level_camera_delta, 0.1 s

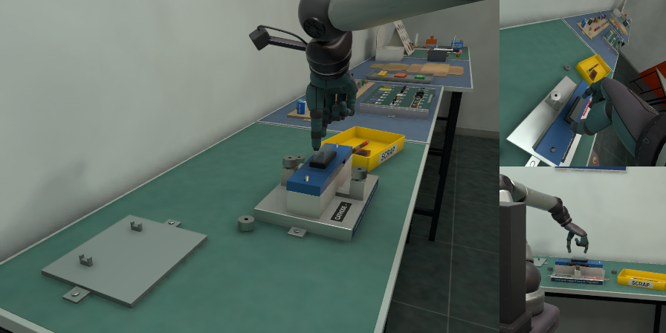R 124 213 696, 0 100 0, 31 0 95, 38, tips 15 10 125, 15 83 126, 6 44 74, -10 40 66, -21 39 60. Camera 346, 0 36 93, 100 0 0

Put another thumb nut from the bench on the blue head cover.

R467497475500458500499t500501500i500498500m500500499r500500500l500500500
